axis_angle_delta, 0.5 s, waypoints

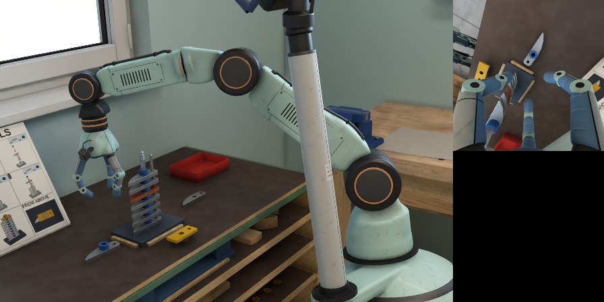R 431 407 162, -8 -1 -100, 97 23 -8, 59, tips 0 -37 146, 33 19 146, -33 19 146. Base. Camera -809 1021 707, 74 -59 -32, -63 -77 -4

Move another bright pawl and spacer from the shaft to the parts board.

position: 1.0 -6.8 8.8; rotation: -0.82 0.57 0.02 0.3; gripper: 5.9; thumb: 0.0 0.0 0.0; index: -0.1 -0.1 0.0; middle: 0.0 0.0 0.0
base: 0.0 0.0 0.0
